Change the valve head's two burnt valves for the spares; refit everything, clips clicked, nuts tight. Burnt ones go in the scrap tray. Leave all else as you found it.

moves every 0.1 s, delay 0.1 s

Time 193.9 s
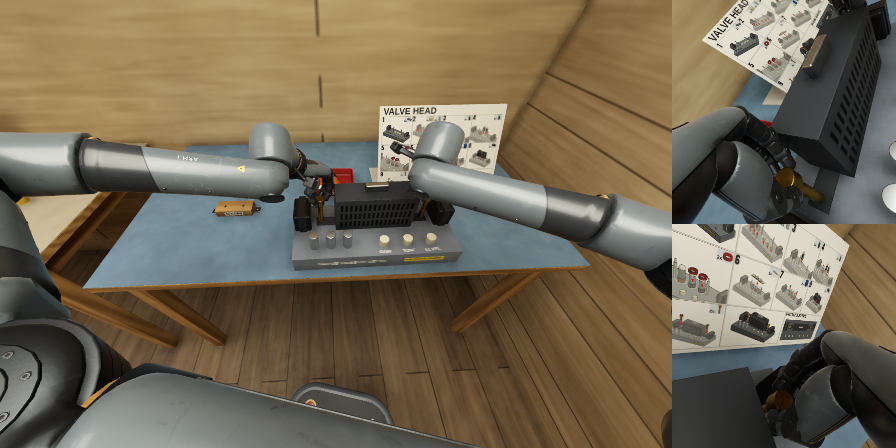C549 R562603365500600501572500569018t517530623i525565625m506564624r487542557e607554280 L489603361500600500440500420017t517471623i525437624m506438624r486458556e396534298

R500499498499501500500t501513497i499492498 L500499501500500499500t501488497i500504499m500503499
R500499498499506500500t500504499i500498499m500498499 L500499501500505500500t500496499i500502500m500501500
R500499498499510500500t500499500i500501500m500501500 L500499501500510500500t500501500i500499500m500499500e501494499
R500499499499507500500t500498500i500501500m500502500 L500499501500508500500t500501500i500499500m500499500
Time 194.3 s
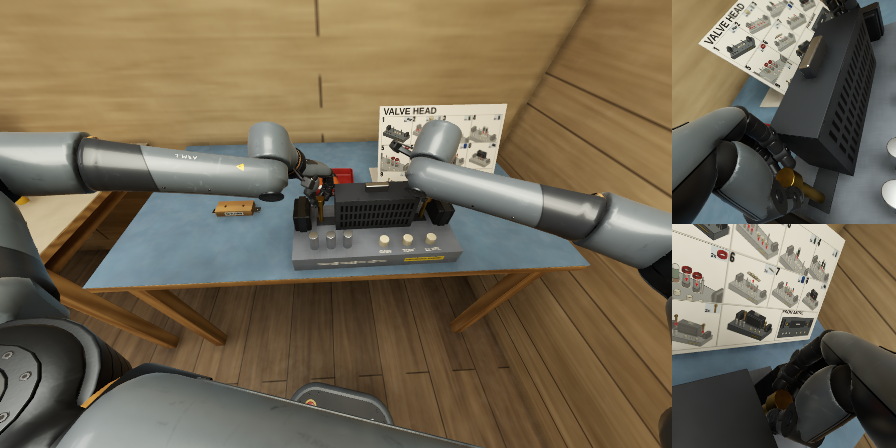C549 R562603365500600501577500563019t517530623i525566625m506565625r487542557e606554282 L489603361500600500434500425019t518473623i525437625m506438624r486457556e396533298

R501499499500500500500t500497500i500501500m500502500 L500499501500499500500t500501500i500498500m500498500
R500500499500480500500t500497500i500502500m500502500e514493486 L500500500499479500500t500502500i500498500m500497500
R501501499499460500500 L501500499499460500500i500498500
R501500499499448500500 L502500499500449499500
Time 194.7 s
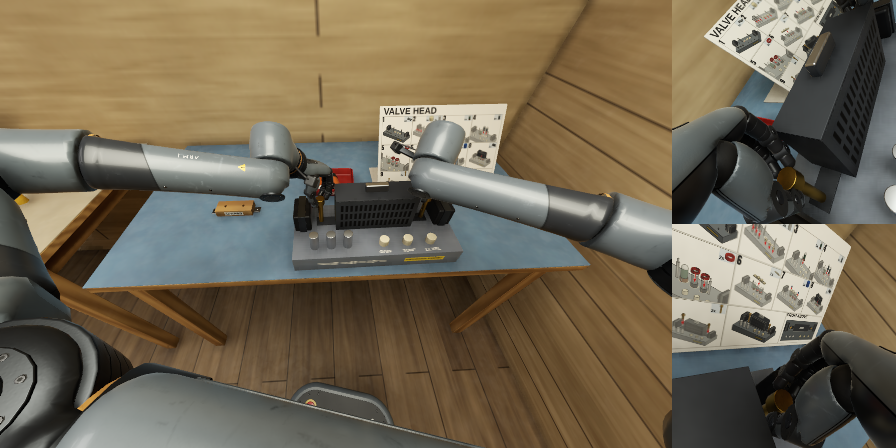C549 R562602365500600500565500576024t517527623i525568625m506567625r487542557e608553280 L489603361499600499449499414023t518475624i525434625m506435624r486457556e397533299

R501500500499444500500t500499500m500501500r500499503 L502500500501444499500t499500500i500498500m500497500r500502504
R501500500500445500500r500499505e519489473 L501500501500445500500r500501505
R500500501500448501500t500499500r500498506 L500500501500448500500r500500506
R500499501500452501500r500499505 L500500500500451501500i500499500r500501506
